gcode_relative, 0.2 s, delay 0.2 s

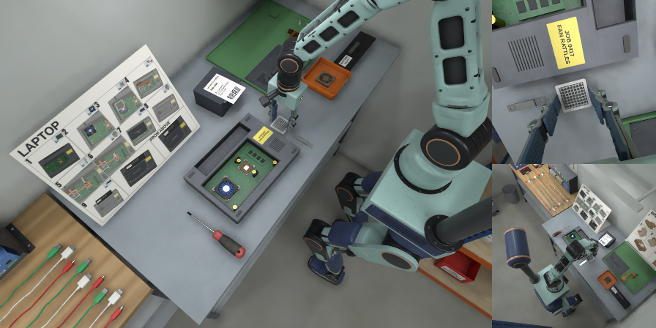R 441 36 23, -1 0 -100, 100 0 -1, 53. Base. Camera 179 574 884, 27 -36 -89, -79 -61 0

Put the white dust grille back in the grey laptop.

G91 G1 X-0.2 Y26.2 Z26.0 A0.0 B-0.1 C-0.3 S50.3
